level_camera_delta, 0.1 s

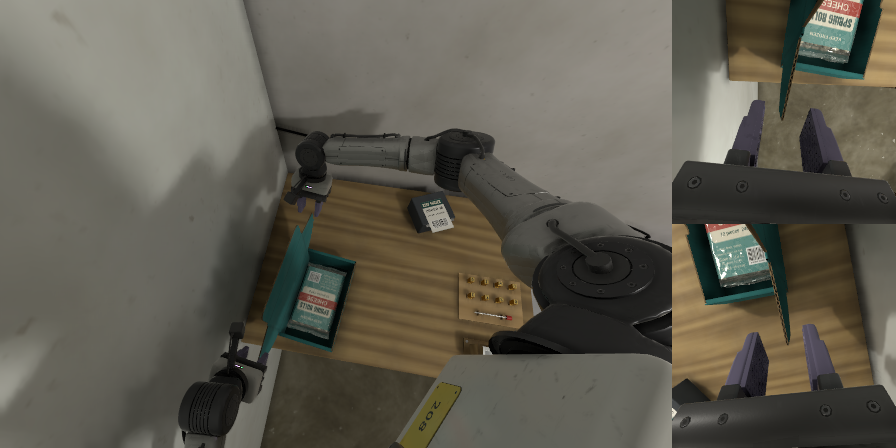R -72 726 374, -12 91 -41, -96 1 29, 36. L -185 725 -8, 12 91 40, 96 0 -29, 36. Base. Head -49 66. Camera 980, 0 91 41, 100 0 0

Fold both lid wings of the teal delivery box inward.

R496524490500500500500 L504524512500500500500 B500500500
